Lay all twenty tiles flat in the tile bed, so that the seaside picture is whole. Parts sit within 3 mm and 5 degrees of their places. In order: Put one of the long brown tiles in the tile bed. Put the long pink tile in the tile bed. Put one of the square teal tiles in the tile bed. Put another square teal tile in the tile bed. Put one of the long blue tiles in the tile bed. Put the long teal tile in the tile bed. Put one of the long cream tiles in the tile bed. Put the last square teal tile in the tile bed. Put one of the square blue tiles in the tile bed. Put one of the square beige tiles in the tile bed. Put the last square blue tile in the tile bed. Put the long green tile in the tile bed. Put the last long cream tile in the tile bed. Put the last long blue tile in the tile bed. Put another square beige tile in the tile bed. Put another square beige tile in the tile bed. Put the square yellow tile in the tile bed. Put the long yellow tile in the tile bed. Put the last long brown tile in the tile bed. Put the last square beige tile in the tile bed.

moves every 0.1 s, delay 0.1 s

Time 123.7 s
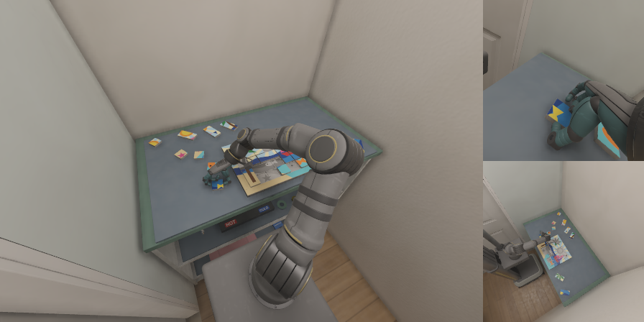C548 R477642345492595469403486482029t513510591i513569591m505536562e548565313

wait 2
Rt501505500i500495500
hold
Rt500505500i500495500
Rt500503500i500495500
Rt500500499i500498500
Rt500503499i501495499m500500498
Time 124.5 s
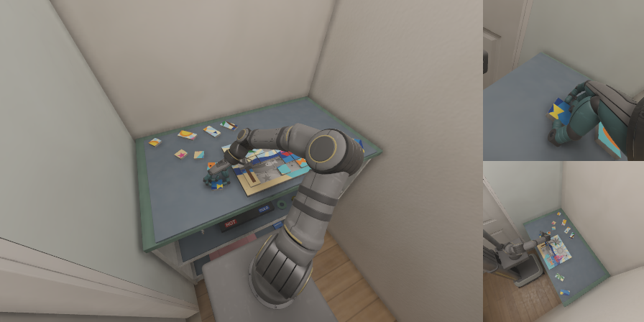C548 R477643345492595469403486482023t513514591i513565592m505536562e548565313

Rt500506498i501492497m500500497
hold
R500496500t500508498i501491497m500500497
R500488500
R499478502500501500500m500500497
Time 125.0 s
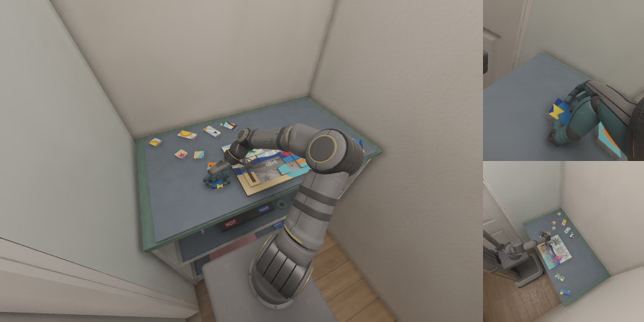C548 R477642345492595469403486482023t513514591i513564592m505536559e548565313

R498468504500504500500
R495468511500512500500
R491478519500523500500m500500498
R489490528500533500500
R490497534500539500500
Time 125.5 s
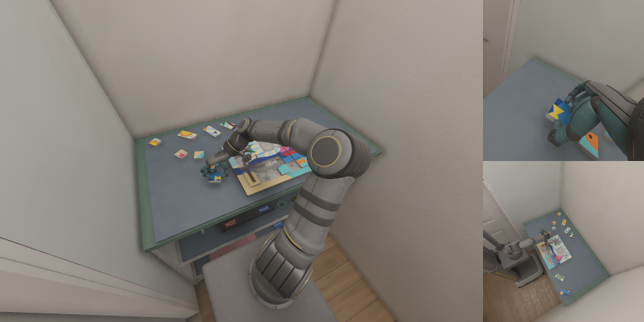C548 R475632348488595470401486494023t513514591i513564592m505536556e546560307

R495499538500542500500t501508498m500501498
R501500540500543500500
R508500541500543500500
R515500541500543500500
R521500539500543500500
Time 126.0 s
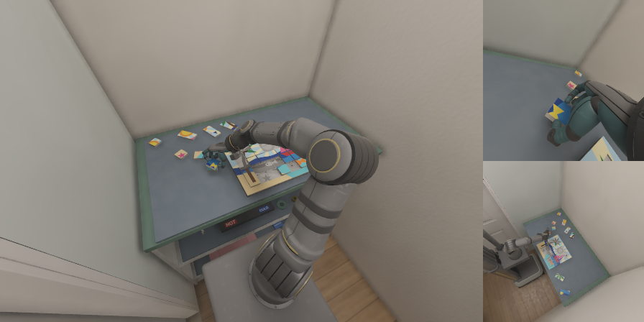C548 R473631364474595482415487552024t514514591i513564592m505537553e543555301

R527500536501543500500
R533500533501543500500
R538500530501543500500
R539501524500540500500
R537501518500535500500
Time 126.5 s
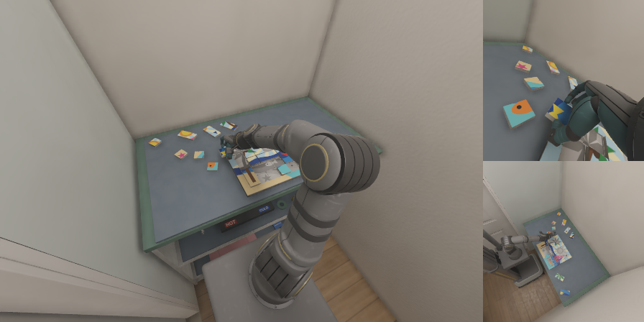C548 R484631380468595501463486592024t514514591i513564592m505537553e536551294

R535501512500531499500
R531500509500526499500
R524499505501519499500
R518499502501514500500
R515500501500511499500
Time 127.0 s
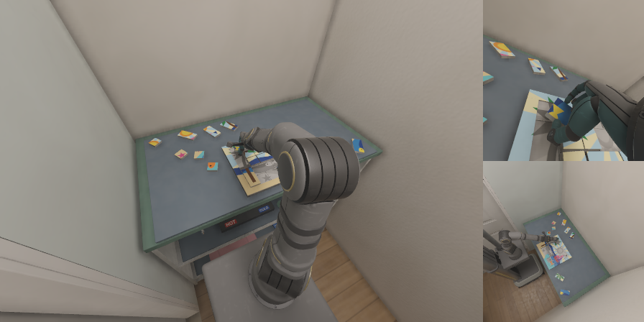C548 R498631386471595514504487599024t514514591i513564592m505537553e526548289

R513500500500510500500
R513500500499510499500
R514500501500510499500e486499496
R513501501499510499500e484502496
R513501501500510499500e484507493
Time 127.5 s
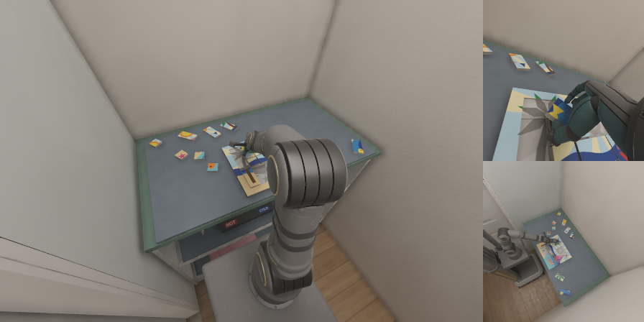C548 R503631386473594519520486597024t514514591i513564592m505537553e521546287

R517497500500513500500
R522498499500516500500
R525499498500518500500
R526498497501519499500
R530499494501522499500
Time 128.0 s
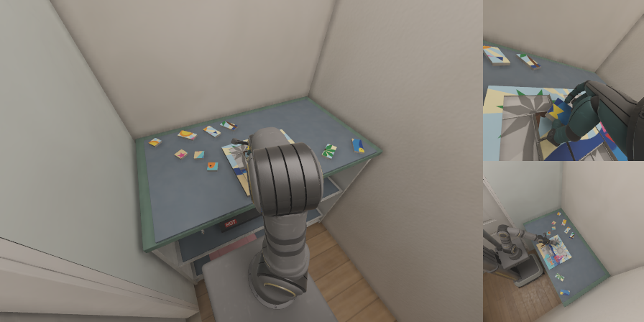C548 R512631386478595523539487591024t514514591i513564592m505537553e513548285

R538500488500529499500
R547501481500536500500t499508498
R549502474500539500500
R544505473501536500500
R532508478500527500500
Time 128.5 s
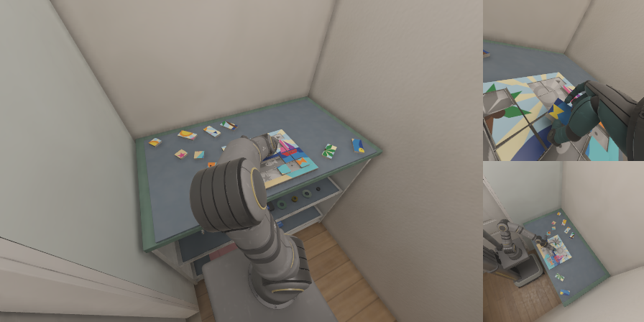C548 R529631380490595531574486566024t514514591i513564592m505537553e495554281

R520511486500517500500
R510511493499509500500
R504509498
R502505500499501499500
hold
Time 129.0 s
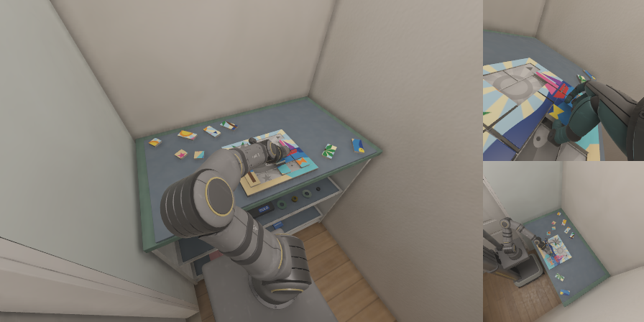C548 R538635374498594533589486544024t513514591i513564592m505537553e485561282

hold
R500500500
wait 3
R500501501
R500503501
R500506501501500501500
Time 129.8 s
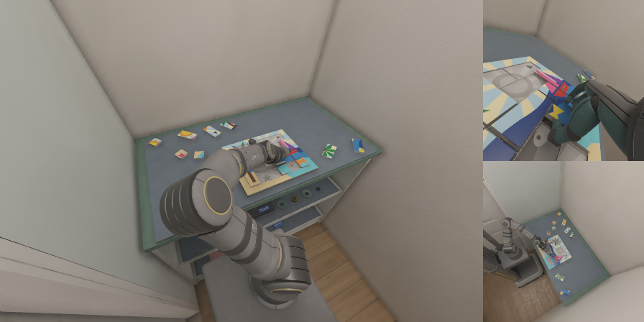C548 R538636374499595533589486544024t513514591i513564592m505537553e484561283

R501508500
R501508500
hold
R500503500
R500501500
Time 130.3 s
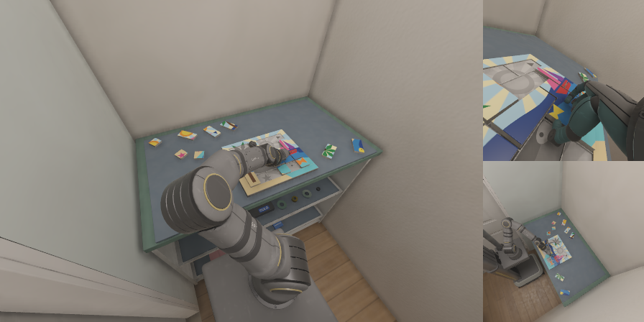C548 R538638374498594533589486544024t513514591i513564592m505537553e484561284

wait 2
Rt500506499i501493498
Rt500502500i500498500
Rt500499500i500501500
Rt499498500i500502500
Rt499498500i500502500
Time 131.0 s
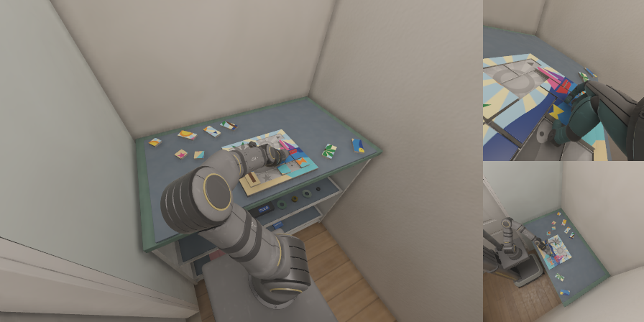C548 R538639374498594533589486544025t513514591i513565592m505537553e484562284

Rt499497500i500504500m500499502
Rm500500505
Rt500498500m500499506
R501499501t501499500m500500505
R501495501m500500505
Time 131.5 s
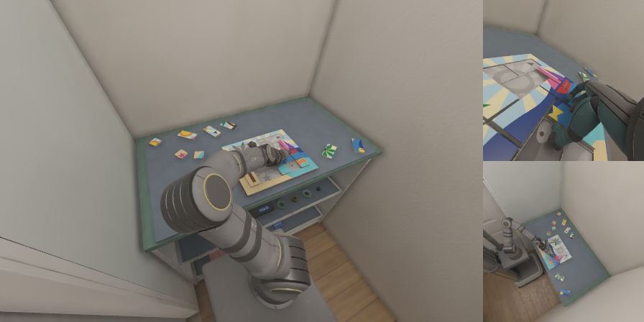C548 R538639374498594533589486544030t512510591i513569592m505536558e484562284

R501489501
R505482502500502501500
R512477504500505502500
R530482509499514504500e511495516
R546489514499521506500
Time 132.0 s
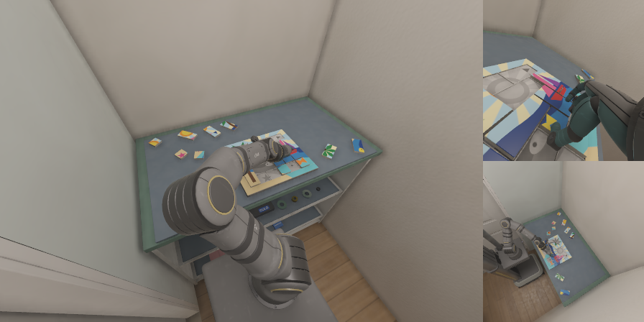C548 R541632375498594533590487541030t513510591i513569592m505537562e486560283

R560497519500528508500
R566499521501531509500
R569500521502533509500
R569500521502533509500
R570500521503533508500
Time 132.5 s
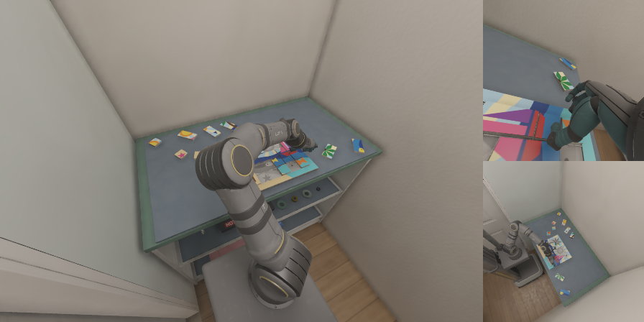C548 R566631383501594534600499499030t513510591i513569592m505537562e493562303

R569501520504533508500
R567504519505532508500
R562507517506529507500
R547511513505522505500
R530513508503514502500
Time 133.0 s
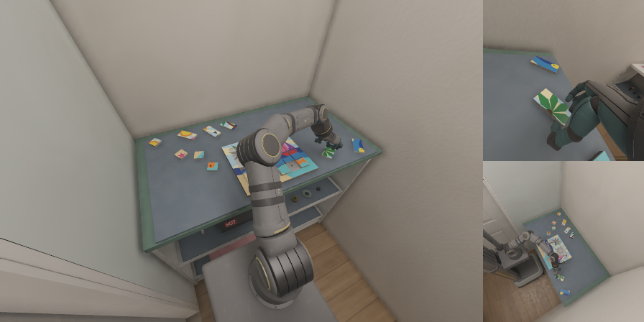C548 R595632391507592538588512454030t513510591i513569592m505537562e511575326

R514512504502507501500
R505509502
R501505501
R500503500
R500501500
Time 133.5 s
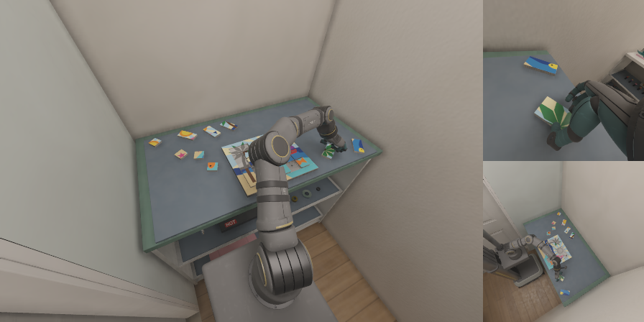C548 R600637393509592539583515446030t513510591i513569592m505537562e518582331

hold
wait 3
R500502500
R500505500
R500510499
R500514499
